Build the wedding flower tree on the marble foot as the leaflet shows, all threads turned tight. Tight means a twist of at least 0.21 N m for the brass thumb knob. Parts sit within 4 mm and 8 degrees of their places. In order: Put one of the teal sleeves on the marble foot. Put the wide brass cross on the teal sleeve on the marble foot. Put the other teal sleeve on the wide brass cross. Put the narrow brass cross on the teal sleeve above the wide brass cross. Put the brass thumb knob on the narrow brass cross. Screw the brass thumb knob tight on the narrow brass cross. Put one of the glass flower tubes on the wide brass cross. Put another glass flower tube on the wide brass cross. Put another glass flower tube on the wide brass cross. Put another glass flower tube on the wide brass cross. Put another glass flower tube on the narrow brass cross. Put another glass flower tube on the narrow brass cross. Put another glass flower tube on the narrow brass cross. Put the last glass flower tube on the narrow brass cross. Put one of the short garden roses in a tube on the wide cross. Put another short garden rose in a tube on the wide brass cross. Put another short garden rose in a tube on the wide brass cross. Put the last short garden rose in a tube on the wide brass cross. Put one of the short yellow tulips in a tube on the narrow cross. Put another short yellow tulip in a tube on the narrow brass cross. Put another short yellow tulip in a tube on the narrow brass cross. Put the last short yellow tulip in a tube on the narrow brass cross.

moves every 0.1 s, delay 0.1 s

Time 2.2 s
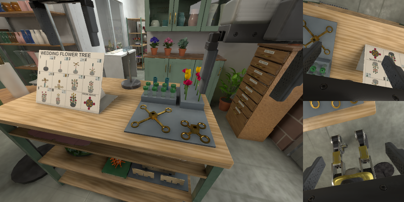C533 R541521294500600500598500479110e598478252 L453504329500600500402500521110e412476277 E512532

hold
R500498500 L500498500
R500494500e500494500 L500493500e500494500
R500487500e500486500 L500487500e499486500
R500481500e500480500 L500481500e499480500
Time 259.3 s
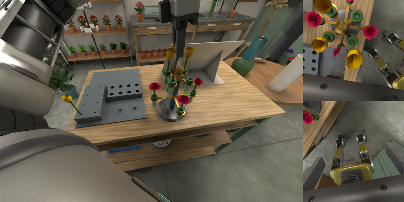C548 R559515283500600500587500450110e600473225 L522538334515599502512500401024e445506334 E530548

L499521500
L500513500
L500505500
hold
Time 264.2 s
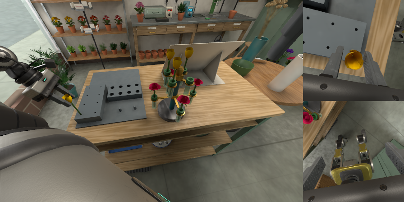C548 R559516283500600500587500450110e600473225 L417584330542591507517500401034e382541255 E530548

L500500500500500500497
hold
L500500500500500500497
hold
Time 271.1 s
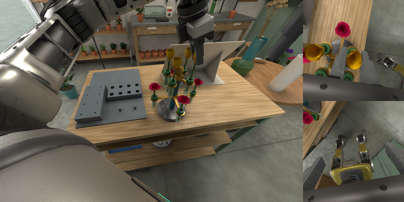C548 R559516283500600500587500450110e600473225 L541544337539592505512500401023e451516337 E530548

L500506500
hold
hold
hold
L500499500500500500520
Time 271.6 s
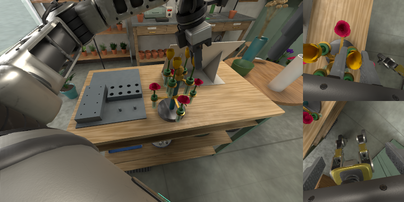C548 R559516283500600500587500450110e600473225 L541546337539592505512500401023e451517337 E530548

hold
hold
hold
L497495499
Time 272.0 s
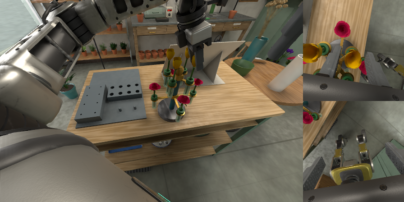C548 R559516283500600500587500450110e600473225 L541545337539592505512500401043e451517337 E530548

L493485499
L488472499500500499500
L483461500500500497500
L480454503501500494500
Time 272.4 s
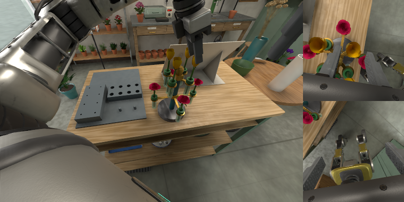C548 R559516283500600500587500450110e600473225 L536535337540591505512500401043e447513336 E530548

L478451506501500491500
L477452508501500489500e475490493
L478454509501500488500e474491492
L482460507502500489500
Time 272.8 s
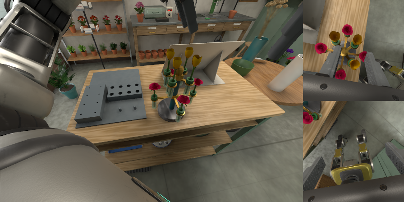C548 R559515283500600500587500450110e600473225 L526514340554584507512500401043e437508333 E530548

L487471505501500491500
L492483503501500495500
L496493502500500498500
hold
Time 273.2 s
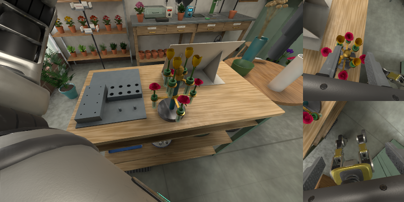C548 R559515283500600500587500450110e600473225 L522505341561579508512501401043e433508332 E530548

hold
hold
hold
hold
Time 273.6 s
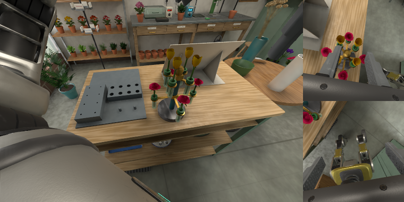C548 R559515283500600500587500450110e600473225 L522505341561579507512500401043e433508332 E530548

hold
hold
hold
hold
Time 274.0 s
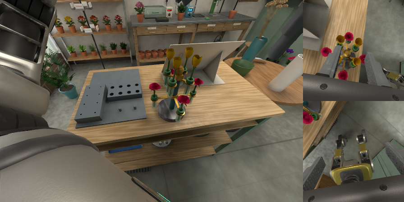C548 R559516283500600500587500450110e600473225 L522505341561579507512500401043e433508332 E530548

done
